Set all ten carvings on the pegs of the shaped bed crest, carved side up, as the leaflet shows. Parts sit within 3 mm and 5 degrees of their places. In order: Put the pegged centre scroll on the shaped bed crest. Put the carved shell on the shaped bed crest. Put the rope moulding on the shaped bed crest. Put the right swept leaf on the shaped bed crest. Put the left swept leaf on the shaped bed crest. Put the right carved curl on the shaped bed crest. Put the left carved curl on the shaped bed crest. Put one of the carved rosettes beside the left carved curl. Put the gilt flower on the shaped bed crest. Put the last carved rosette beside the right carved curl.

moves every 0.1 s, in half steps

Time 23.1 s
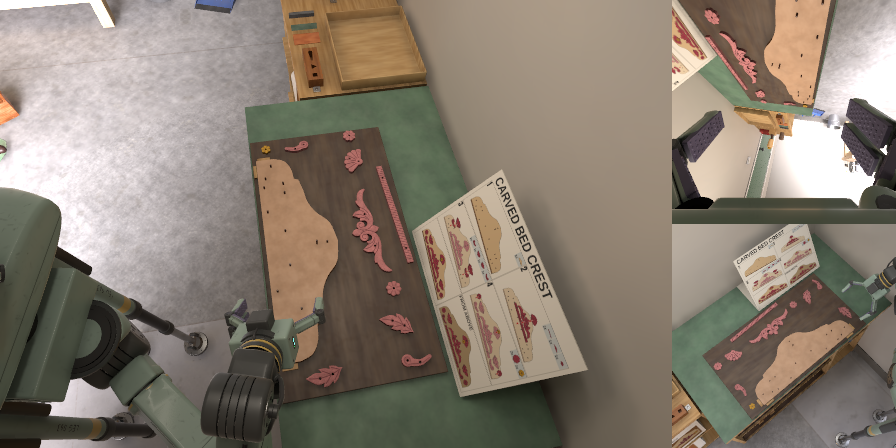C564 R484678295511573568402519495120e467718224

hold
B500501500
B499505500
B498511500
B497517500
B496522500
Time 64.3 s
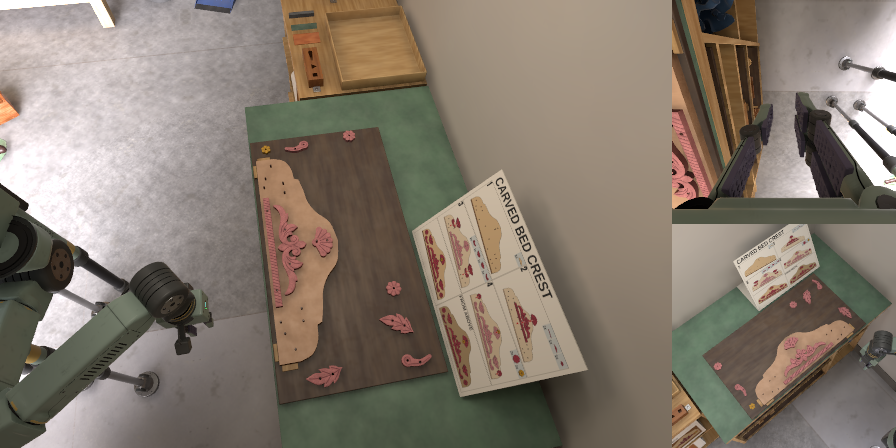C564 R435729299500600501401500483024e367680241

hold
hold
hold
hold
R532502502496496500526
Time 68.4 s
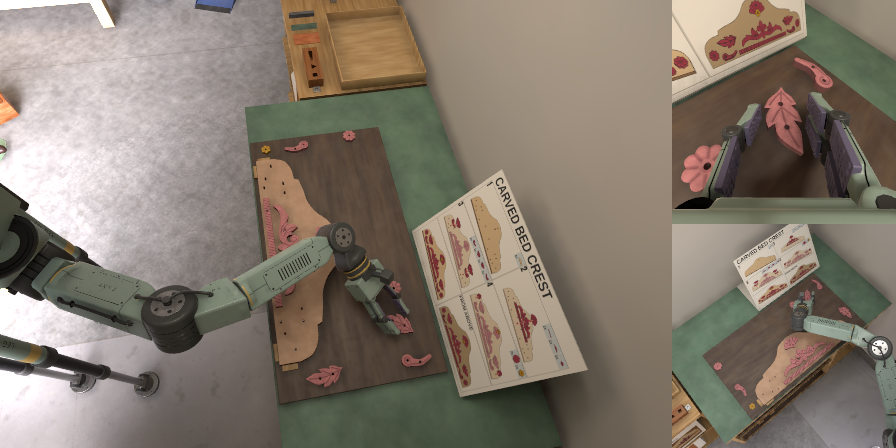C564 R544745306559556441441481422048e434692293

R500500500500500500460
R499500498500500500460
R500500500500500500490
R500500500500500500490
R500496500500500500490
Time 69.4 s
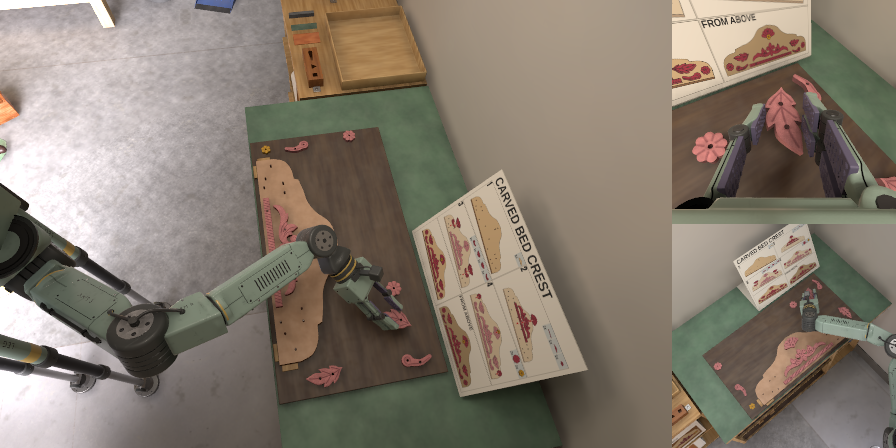C564 R539734306571555456460481411040e426683282

R443484501501434502500e405492377
R443490501500430500500
R444496503502430499500
R446500504503430501500e404512420
R446502504501430502500e412516433
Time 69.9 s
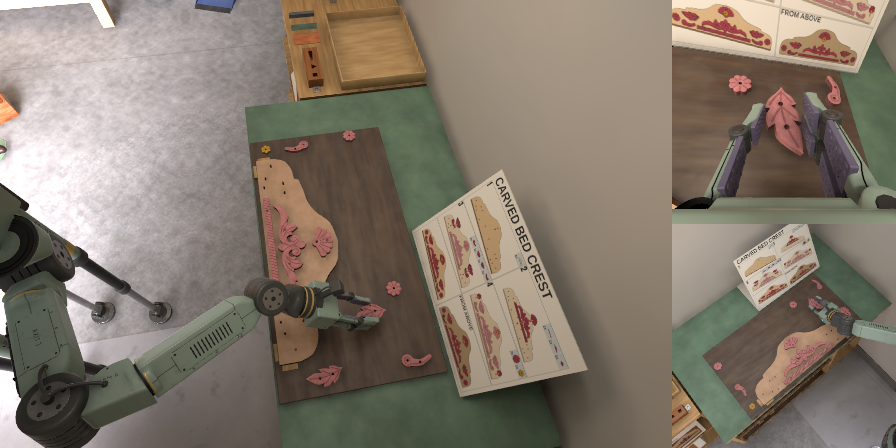C564 R523732306582556507521481404040e401683255

R455500503500438500500e435502460
R464498502502450499500e454496476
R469498499502456499500e465534472
R467498499502454499500e472598461
R462502499501448502500e479630464
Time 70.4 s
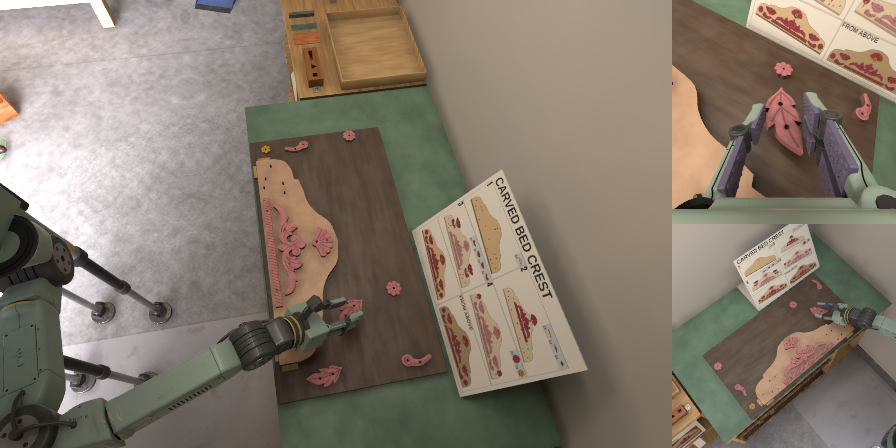C564 R513732306571556543561481423040e387692244

R456502500501444502500e491624480
R448502503502436499500
R441502502502434499500
R438502501500434500500
R436504501500438500500
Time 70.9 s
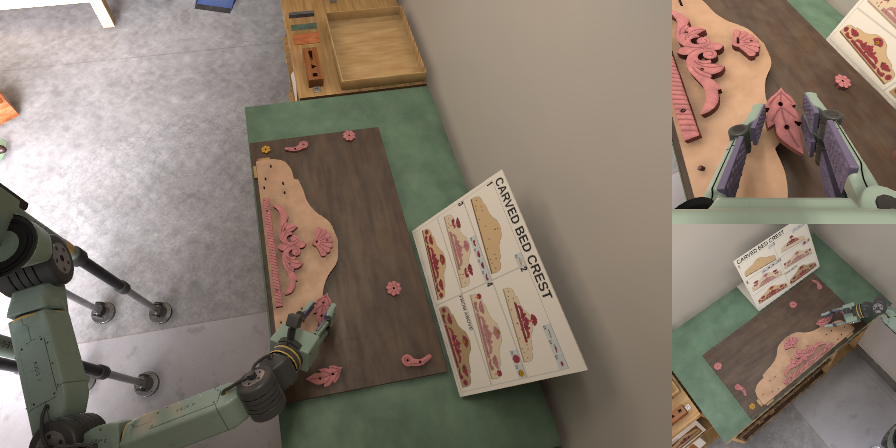C564 R498732306536556575593480470040e388716243

R444506500501450502500
R456510500501466502500
R470522501499480503500
R484528500
R495520499500498500500
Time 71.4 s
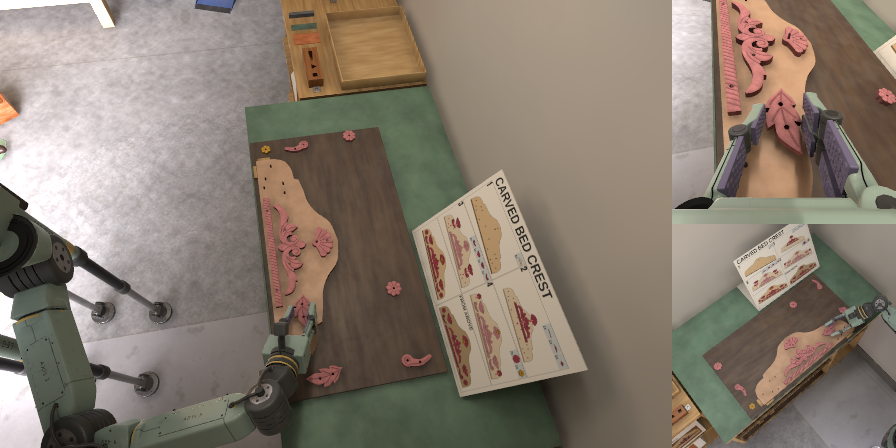C564 R489736306518556581598481491040e390721244

hold
hold
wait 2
R500502500
R499504498500498500500
R499504498
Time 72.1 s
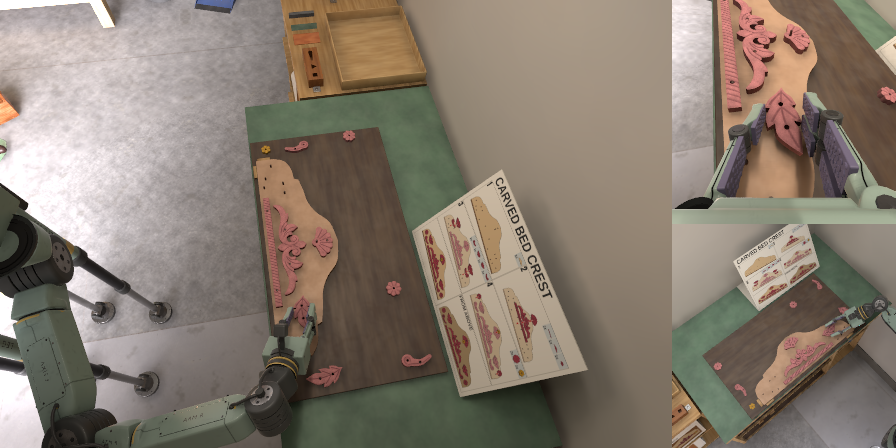C564 R489737305518556581598481492040e390722244

R500504500
R498506501
R498508501
R500510500
R500514500
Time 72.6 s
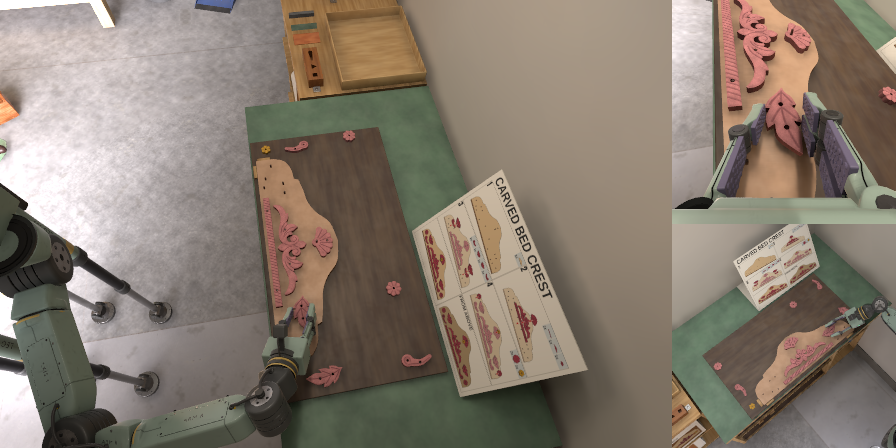C564 R489738306518555581598480492040e390723244

R500520500
R500524500
R502524499
hold
hold
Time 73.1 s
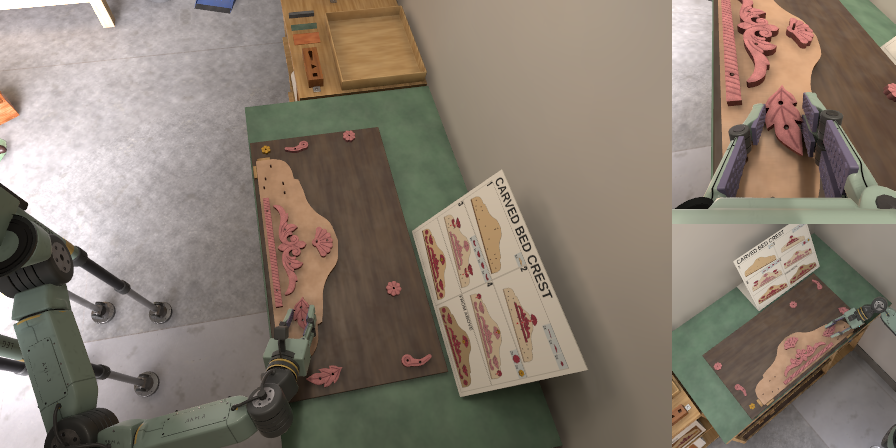C564 R489741305517555581598481492040e390724245

hold
R501506502498500501513
hold
hold
R500500500500502500500
hold
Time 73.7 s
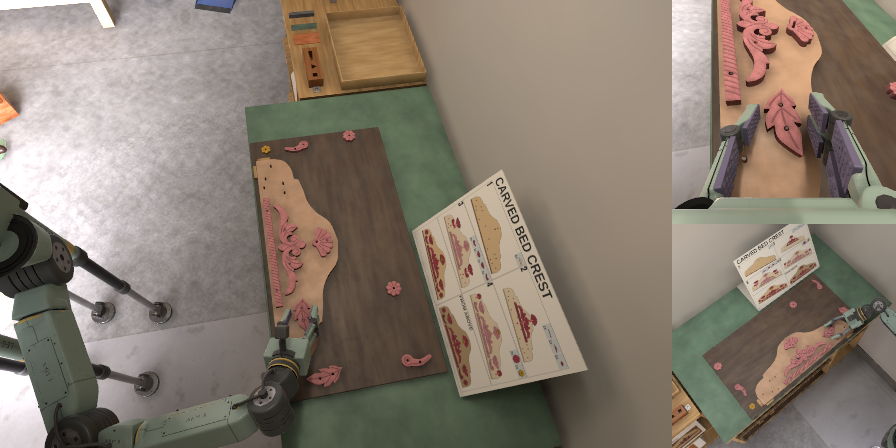C564 R489741306517556581598481492053e390724245

hold
R499496498
R501476495
R507456484500502500500
R522458459497508502500
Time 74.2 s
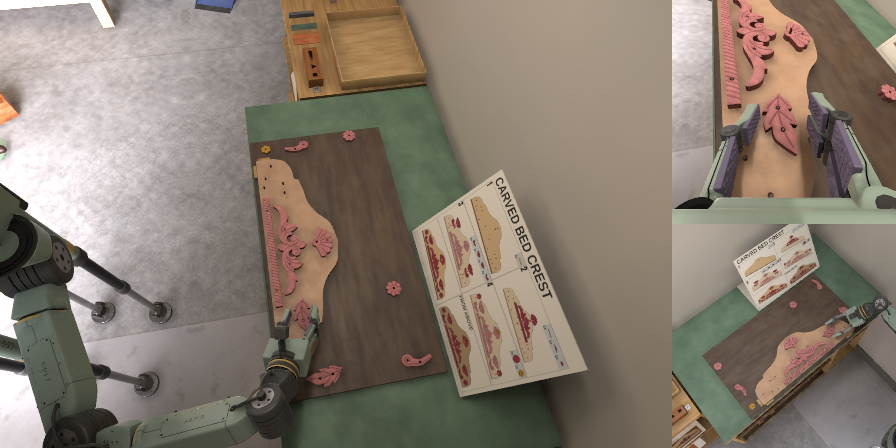C564 R489736304518556581598481491053e391721245

R537470432495516503500
R542484417493520504500
R543496415490522503500
R541506420490522503500
R536514428493518504500
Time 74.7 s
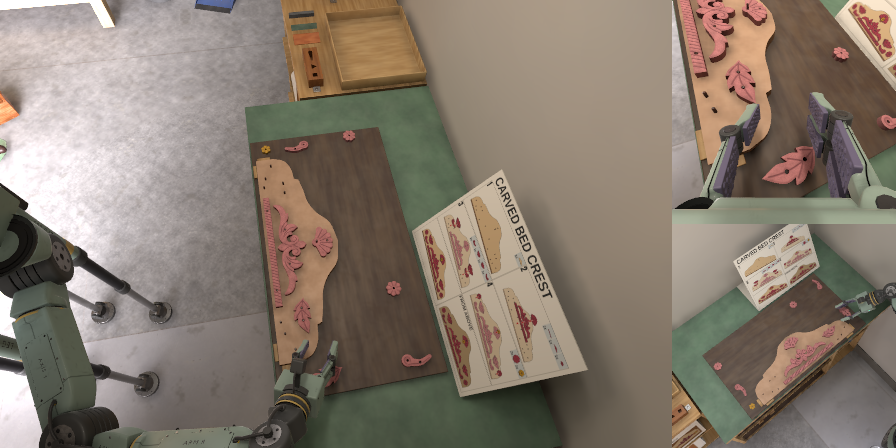C564 R500733283530562573595484475053e394713246

R525520448495512503500
R517524469497508502500
R509516488
R502506496
R500502500499502498500
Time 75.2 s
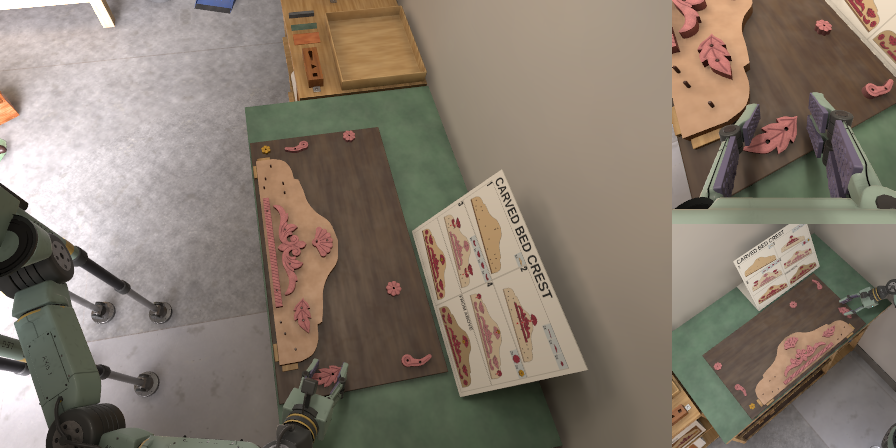C564 R504737275533564569594485470053e396713247

hold
hold
R500514500498500501504
R499530498
R499534498
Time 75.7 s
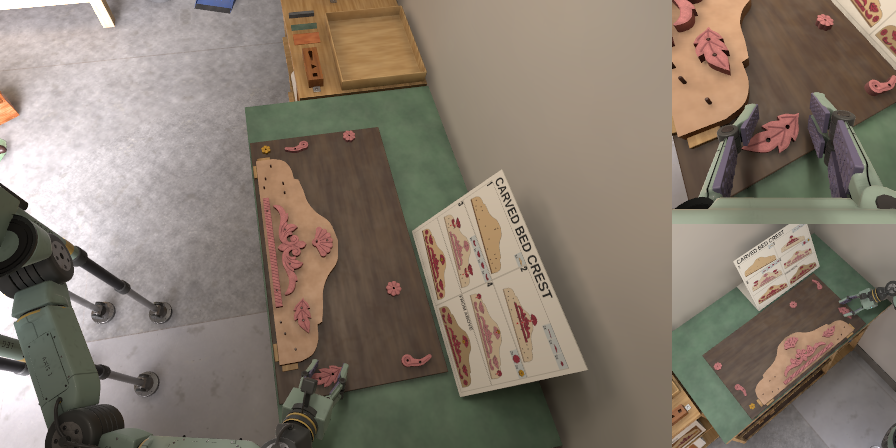C564 R504740275533565569594484469057e396715246

R499528498
R500520500
R500514500
R500508500
hold
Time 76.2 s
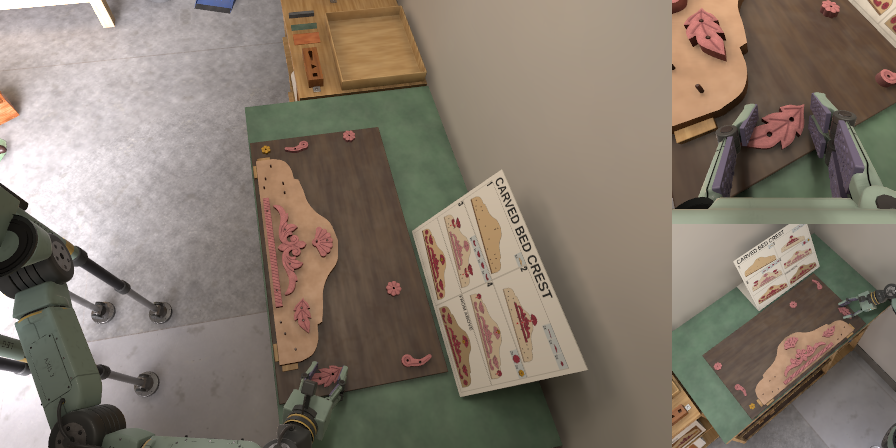C564 R504745275533565568594484469057e395718246

hold
R500500500498500501460
R500500500498500501460
R501500502500500500460
R500500500500500500460
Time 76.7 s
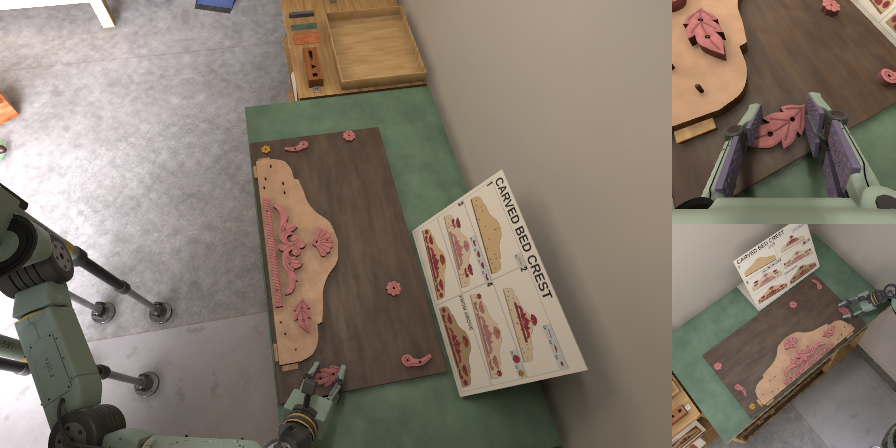C564 R504745275533565568594484469047e395717246

R500500500500500500490
R500500500500500500490
R498494501500500500490
R499470503500502500500
R497444511500504500500e491468493
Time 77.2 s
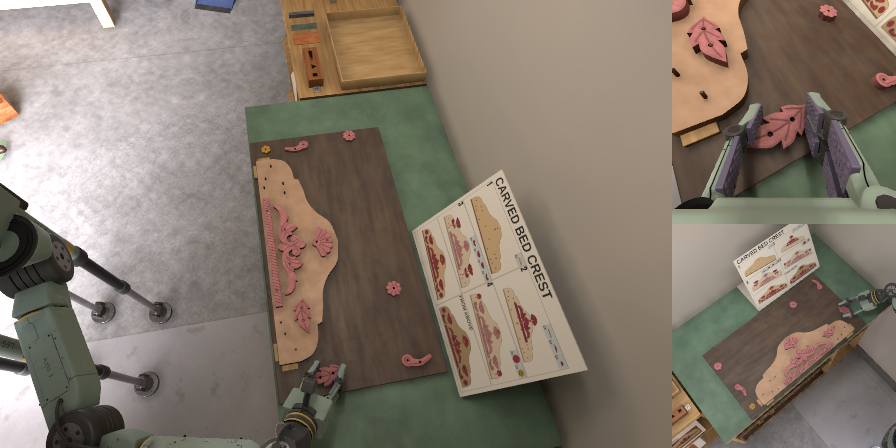C564 R504741275534565568593484468047e395716246

R492440542500514500500e474466483
R484452572500524500500e453470475
R481470590502530499500
R478486597502534499500
R476496602502538499500
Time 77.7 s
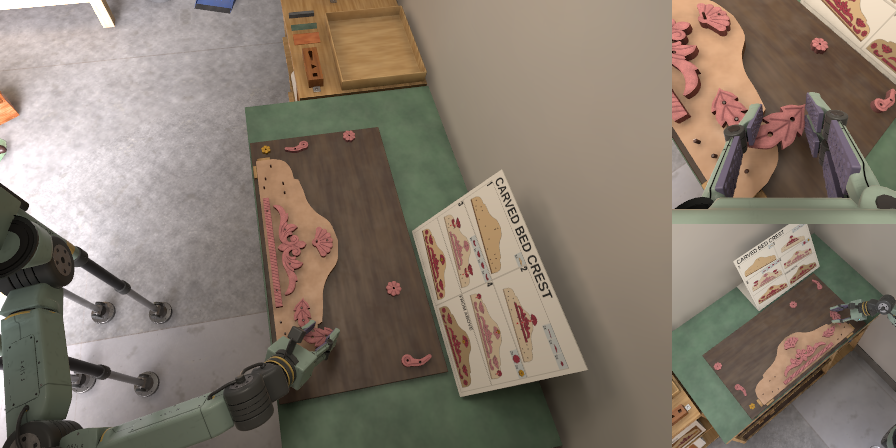C564 R499732297550566556582484445047e383707241

R477500599502540499500
R479500594502540499500
R481500586500540500500
R481500578501536502500e513384539
R481500574501532502500e526436533
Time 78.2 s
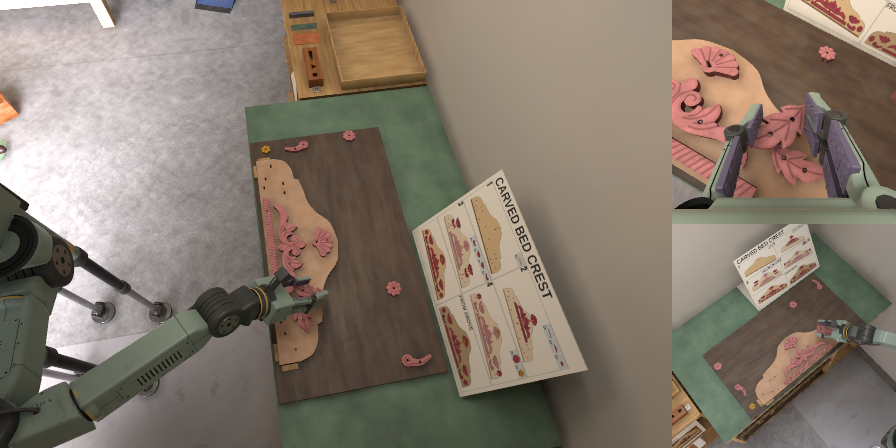C564 R494732320567566535558484420046e380679245

R483502570501532502500e542490520
R484500579502538499500e569530520
R483498589502546499500e597528538
R481498594500550500500e622522565
R478498601500552500500e635510595
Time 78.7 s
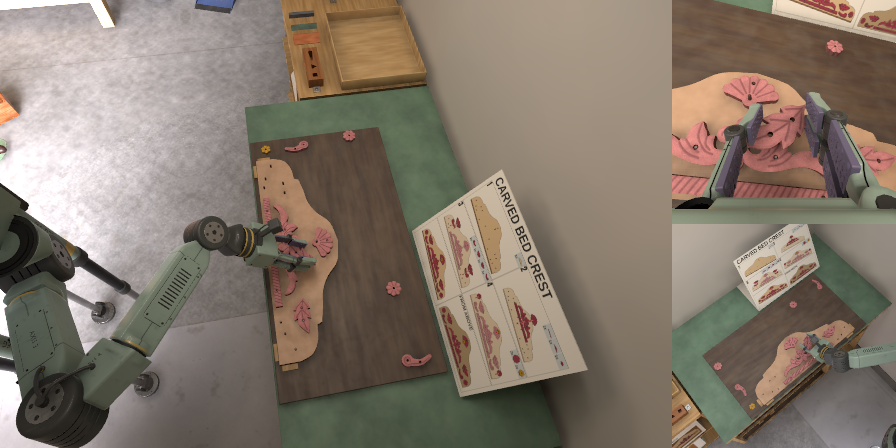C564 R489732344575566507522485404046e401682255

R477498599500550500500e626488621
R476498598500548500500
R474498601500546500500
R475502600498544501500
R475500603498540501500e561488664
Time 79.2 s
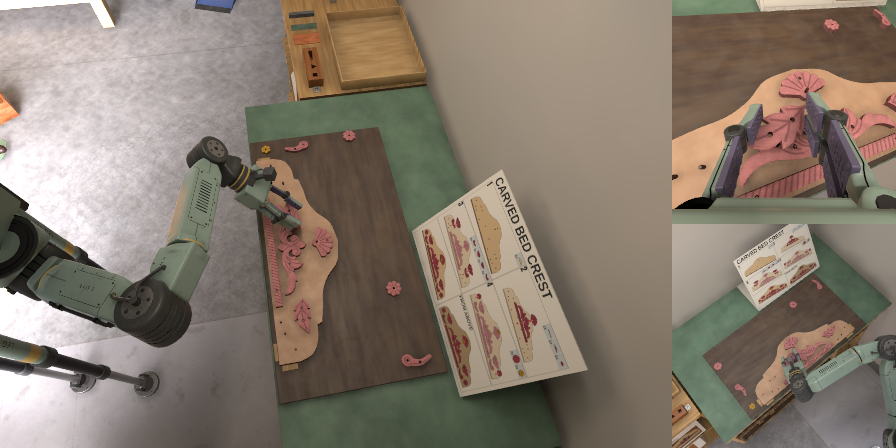C564 R482731371571565475480485403046e430679293

R474500601498538501500e540488660
R474500599500532500500
R477506595500528500500
R481518571500518500500
R489528541e504514554
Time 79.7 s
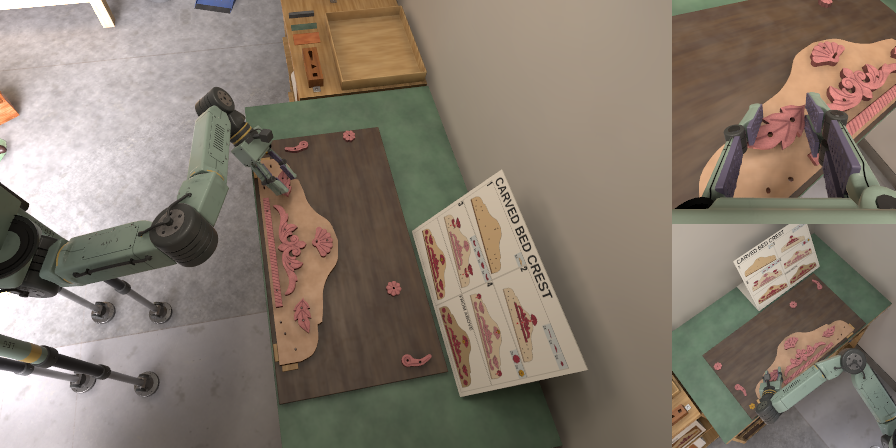C564 R476734394563565457456484411046e437680329

R496524514502500499500e499500519
R499510503
hold
hold
hold
R500502500
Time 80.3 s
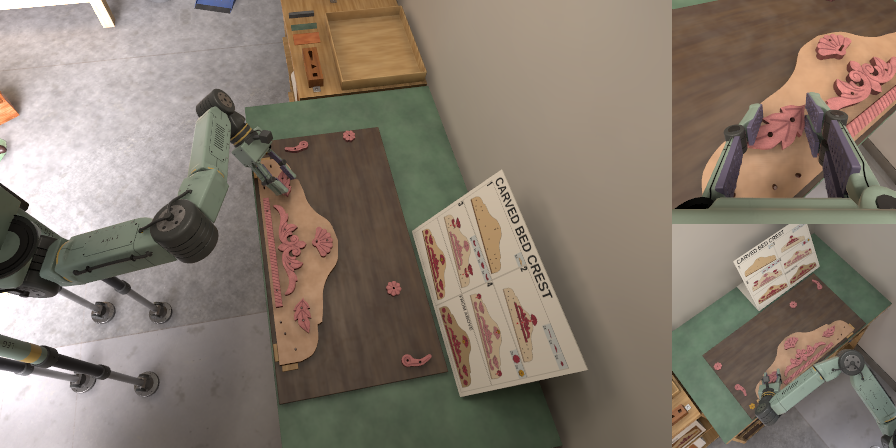C564 R476736395563565458456485411046e437680331

R500504500500502500500
R500506500
R500508500
R500508500
R500508500
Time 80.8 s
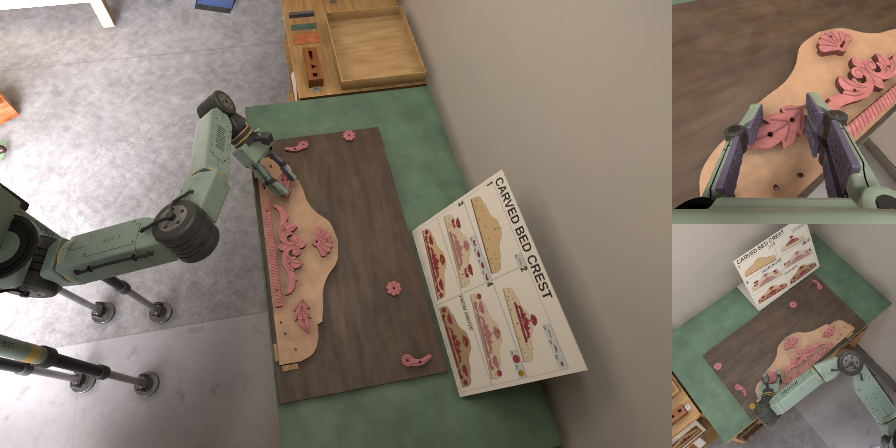C564 R476738395563565457456485412046e437681332

R500510500
R500510500
R500512500
R500512500
R500512500
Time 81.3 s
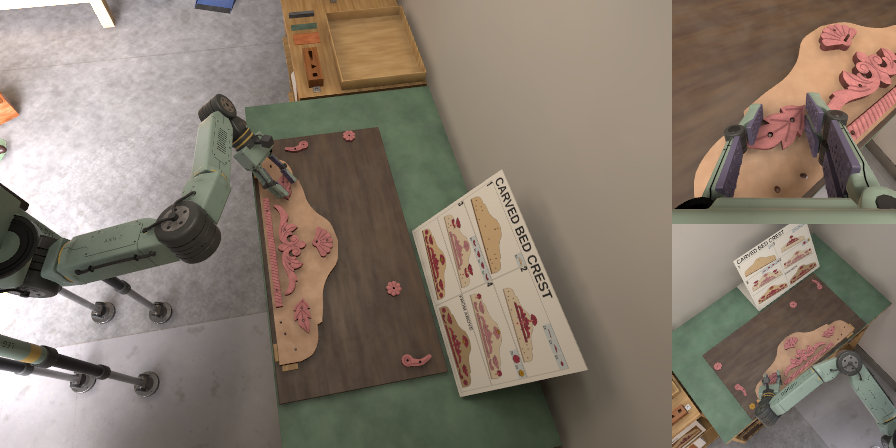C564 R476741395563565457456485412046e438683332

hold
hold
R500504500500500500510
hold
hold
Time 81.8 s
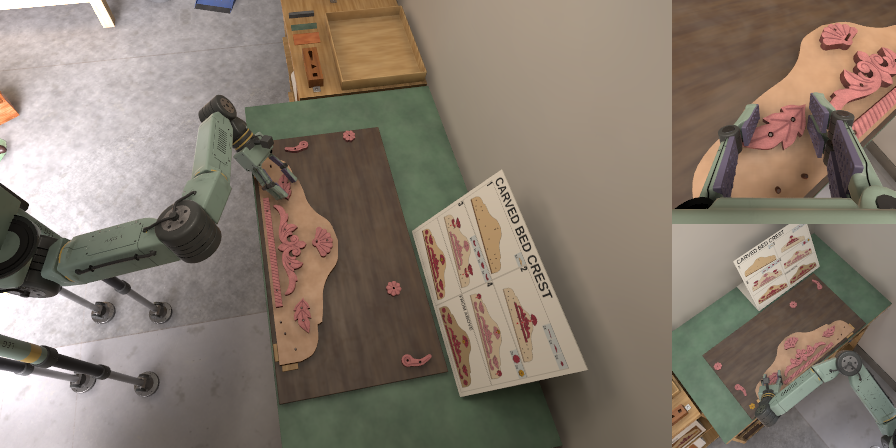C564 R476741395563565457456485412057e438683333

hold
R499488503
R502466508501498502500
R506458518500486500500
R511466531497470499500
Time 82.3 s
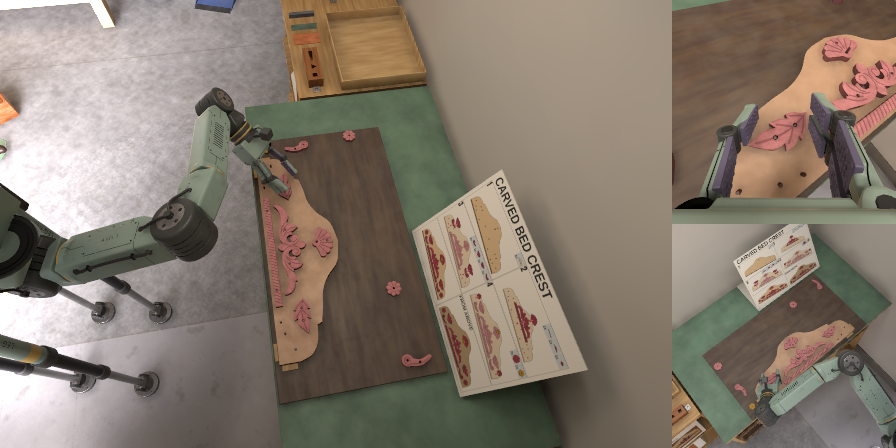C564 R476735398566565462462485409057e437680332

R514480543497454499500
R515486549497444499500
R513492550496438498500e502506457
R515496549496434498500e509526444
R514500547498432497500
